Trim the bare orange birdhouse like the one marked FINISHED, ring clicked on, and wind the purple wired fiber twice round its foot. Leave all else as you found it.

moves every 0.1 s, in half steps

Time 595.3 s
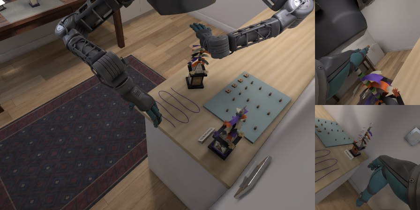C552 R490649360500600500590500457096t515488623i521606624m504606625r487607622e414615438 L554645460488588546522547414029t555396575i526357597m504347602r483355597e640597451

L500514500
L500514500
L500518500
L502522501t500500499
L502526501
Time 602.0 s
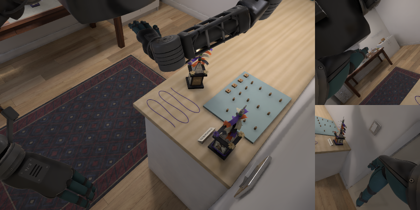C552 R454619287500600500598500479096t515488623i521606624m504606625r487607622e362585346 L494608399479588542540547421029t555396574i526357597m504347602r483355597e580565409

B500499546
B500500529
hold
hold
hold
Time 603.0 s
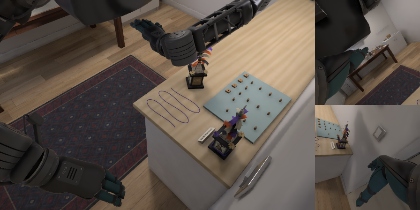C552 R467619287500600500599500488096t515488623i521606624m504601625r487605622e370585336 L496608402475588540547547426029t555396574i526357597m504347602r483355597e581565419

Ri495500500m501447474r501445484
Ri495500500m502448453r502440459
Rm502468456r503460446
Rr502487463
Rm501499492r501498483
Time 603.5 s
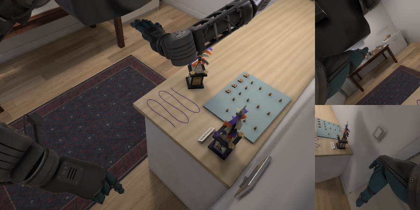C552 R467619287500600500599500488072t515488623i515605624m506543575r490541570e370585336 L496608402475588540547547426029t555396574i526357597m504347602r483355597e581565419

Rm500500498r500500495
hold
Rr500500498
hold
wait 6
R507506510499498502500t500502501i500496501
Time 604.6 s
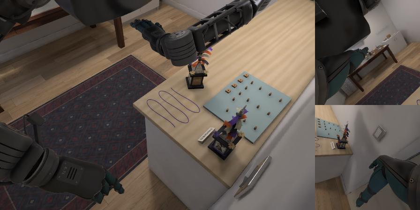C552 R467619287500600500599500488072t515488623i515605624m506544575r490540566e370585336 L496608402475588540547547426029t555396574i526357597m504347602r483355597e581565419

R515514525500494504500t500512502i500483499
R529526546501488507500i500483498
R544538564502484510500t500513501i500486493
R553552581501480512500i501487484
R558558595501476512500i501489486
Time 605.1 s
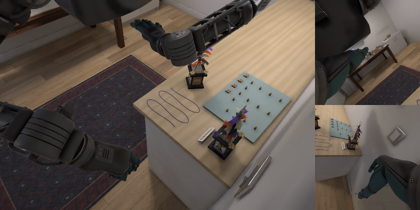C552 R477629303491600500600509502043t515504626i516580613m506544575r490540566e373584332 L496608402475588540547547425029t555396574i526357597m504347602r483355597e581565419

R557562601503474508500t500501497i501490490e543536489
R556562600505474504500t500505493i501491497e547554504
R553566601504474502500t500510486i501488500e546560514
R549568599502474501500t500511483i501489500
R548568601503474499500t501510487i501495500
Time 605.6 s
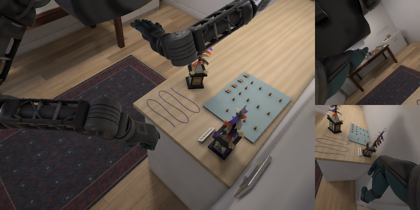C552 R491647330488599500596512526024t516515610i518564608m506544574r490540566e385597332 L496608402475588540547547426029t555396574i526357597m504347602r483355597e581565419

R549568599501474498500t501509494i500497500
R547568599502476496500t501510498
R546570598502476496500t501511500
R546572598502474495500t501509500
R546574598502472495500t500501499i501495498m500500499r500500499
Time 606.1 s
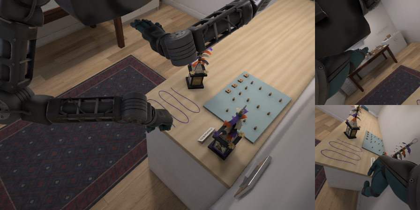C552 R504665356491600499587509548009t517529607i518563608m506543574r490540566e398610341 L496608402475588540547547426029t555396574i526357597m504347602r483355597e581565419

R545574595502472495500t501500500i500499500m500501500r499500500e551538543
R543574594503472493500t500501500m500500501r499500500e551536543
R541574593503472493500t500503500m500500501r500500501
R539572588501474492500t500503498i501497498m500500499r501500500
R533564572501478492500t500502500i500501500m500500499
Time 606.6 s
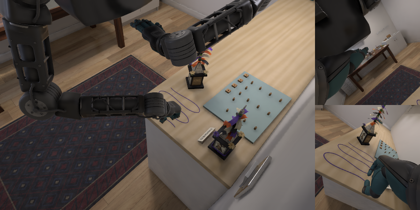C552 R515685381498600499573503569006t517531606i518561607m506544574r490540566e412619351 L496608402475588540547547426029t555396574i526357597m504347602r483355597e581565419

R523554555502482495500i500501500
R514536533502490496500t500500501m500500501
R507518514501496498500
R500508504
R500502500
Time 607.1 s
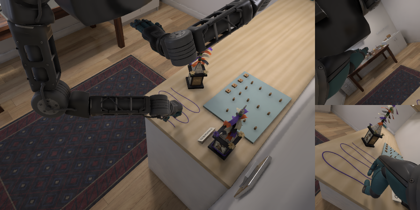C552 R518692387500600500568500573007t517531606i518563608m506544574r490540566e418621354 L496608402475588540547547425029t555396574i526357597m504347602r483355597e581565419

hold
hold
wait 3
R500506500
R501514498
R503524499500502500500
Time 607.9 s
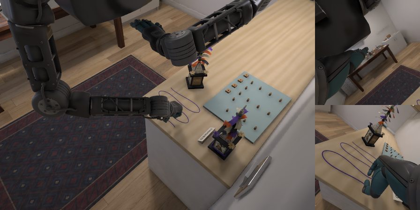C552 R518694387500600500568500573007t517531606i518563608m506544574r490540566e419621355 L496608402475588540547547426029t555396574i526357597m504347602r483355597e581565419

R503534499
R501538498501504498500
R499536497
R500530500
R502522501
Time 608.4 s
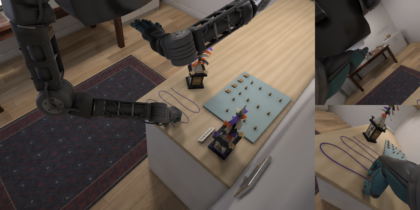C552 R518703387500600500570500572007t517531606i518563608m506544574r490540566e421622356 L496608402475588540547547426029t555396574i526357597m504347602r483355597e581565419

R500514500
R498510499
hold
hold
Rt500505500i500496501
hold
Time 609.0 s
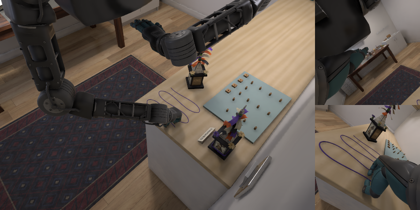C552 R519704387501600500570499572004t517533606i518561607m506544574r490540566e422622357 L496608402475588540547547426029t555396574i526357597m504347602r483355597e581565419

Ri500496501
R497506497i500495500
R495506496t500501500
Rt500501500i500496500
Rt500496500i500496501
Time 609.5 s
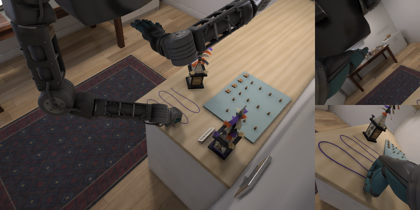C552 R519704387501600501570499572000t517537606i519556607m506544574r490540566e422622357 L496608402475588540547547426029t555396574i526357597m504347602r483355597e581565419

Ri500496501
Ri500496500
Ri501496500
Ri501496499
Ri500496500
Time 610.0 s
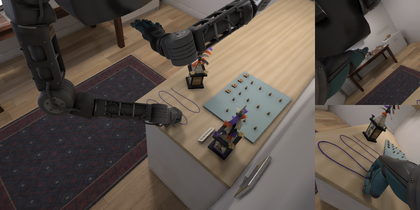C552 R519704387501600501570499572000t517533606i520551607m506544574r490540566e422622357 L496608402475588540547547426029t555396574i526357597m504347602r483355597e581565419

Ri500496500
Ri499501501
Rt500503499i500499499m500500499r500500499
Rt500505499i500498499m500500497r500500497
hold
Rt500503499i500497499m500500497r500500497
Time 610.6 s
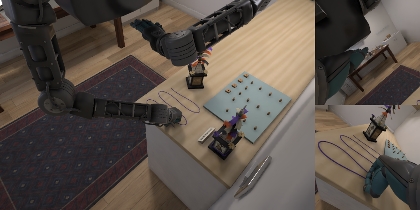C552 R519704387501600500570499572000t517536605i520549606m506544572r490540564e422622357 L496608402475588540547547426029t555396574i526357597m504347602r483355597e581565419

Rt501503499m500500497r500500497
Ri501497499m500500497
Rt501504499m500500497r500500497
R496504498t501505498i501496498m500500497
R496500500t501508496i501493496m500500497r500501498
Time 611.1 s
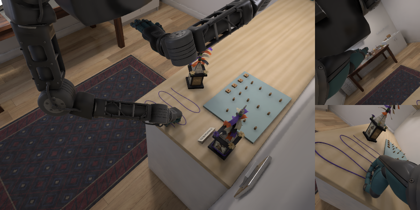C552 R519704386501600500570499572000t518536606i521548606m506544568r491540560e422622357 L496608402475588540547547425029t555396574i526357597m504347602r483355597e581565419

R496496500t501509496m500500497r499501498
R498488499i501492495m500500497
R501482498r500501498
R500482500t501510495m500501498
R499488502
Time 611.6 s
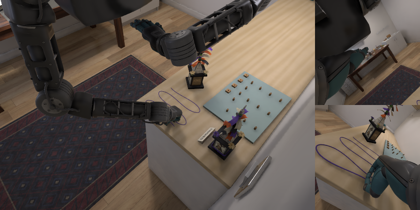C552 R519701386500600500570500572000t517537606i520548607m507544564r490542557e420622356 L496608402475588540547547426029t555396574i526357597m504347602r483355597e581565419

R500494500r500501499
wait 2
Ri502492494
hold
R496500498500502500500
R490500493500504500500
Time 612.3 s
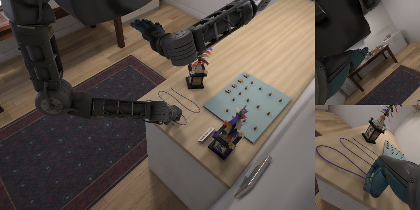C552 R518700386500600500570500571000t517537607i520548607m507545563r490543556e420622356 L496608402475588540547547426029t555396574i526357597m504347602r483355597e581565419

R480502486500508500500
R472502479500510500500
R462502472500512500500
R456502467500516500500
R450504464500518500500
